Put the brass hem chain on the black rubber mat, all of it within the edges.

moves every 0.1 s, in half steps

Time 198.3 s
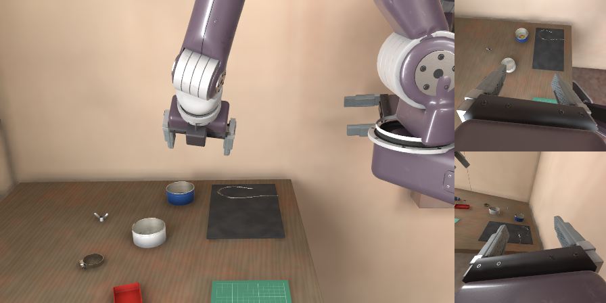C521 R569583524402507517512459590094e620515537 L483574456495573568599513494094e516470414

R501498499 L501498499
L500502503
L499506510499500499491
L499514523496498496500
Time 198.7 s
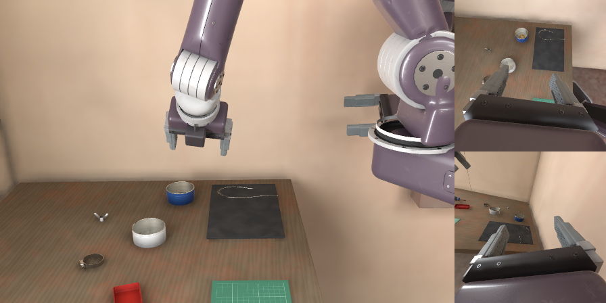C521 R569583524402507517512459590094e620515536 L482576457495574567599512494085e515471415

L495524539494498495490
L492534554493496493500
L488542567491494492488
L485548577490494494500
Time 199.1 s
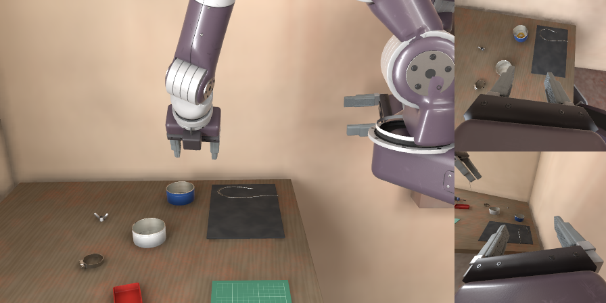C521 R569583524402507517512459590094e620514536 L480585471498578562600505496063e510476425

L483550579490492494489
L483550579491492495500
L484550582493490496489
L484550582493490499500
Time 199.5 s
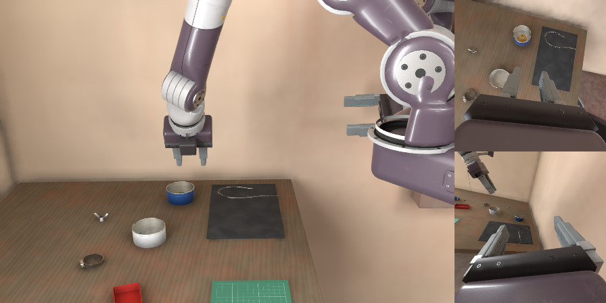C521 R569583524402507517512459590094e620514536 L476595486499582557600501501041e506486440

L482550580494490500486
L481550582496488499500
L479548583497488500500
L481548582499488501500
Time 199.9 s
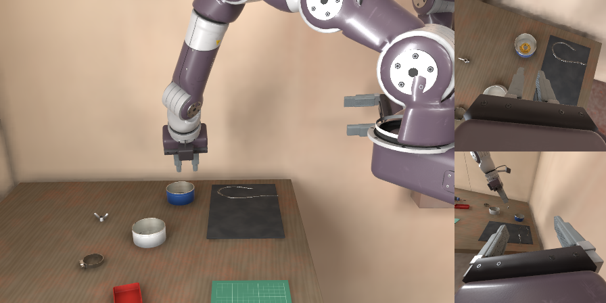C521 R569583524402507517512459590094e620514536 L471608507495585553600499510027e504499453

L482546580500488503500
L484540572501488501500
L485532559501490501500
L488522543503494503500
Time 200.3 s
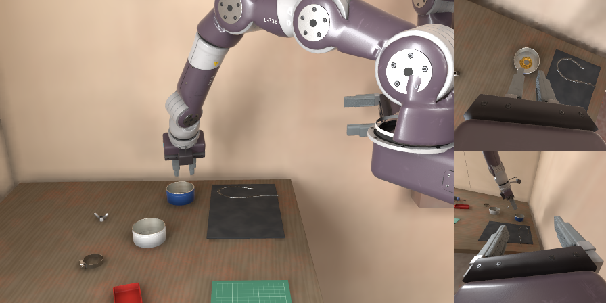C521 R569583524402507517512459590094e620514536 L468617521492585552599499517027e505512463

L492514527503496503500
L497506513
L499500504501498501500
hold
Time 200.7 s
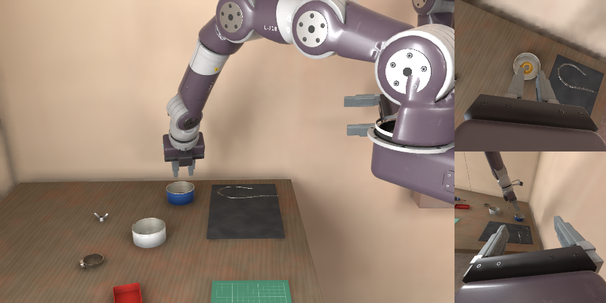C521 R569583524402507517512459590094e620515536 L467619524490585553598500518027e506516465

hold
hold
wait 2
L503496497
hold
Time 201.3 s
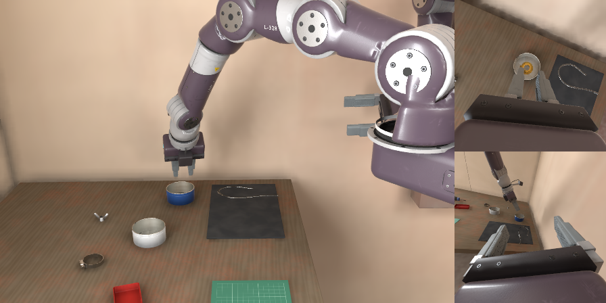C521 R569583524402507517512459590094e620515536 L467619524490584553598500518027e506516465

hold
hold
L499506501
L496518510
L493536520
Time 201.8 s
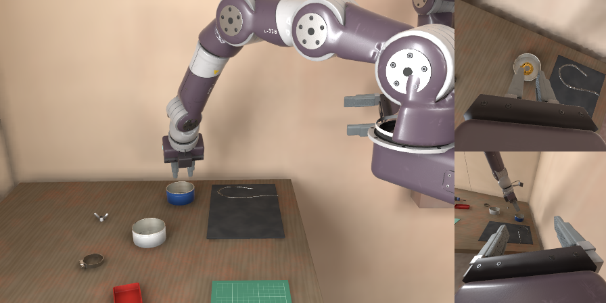C521 R569583524402507517512459590094e620515536 L466621525490584553598500518027e505519465

L489546528
L489542525
L493534517
L498528511
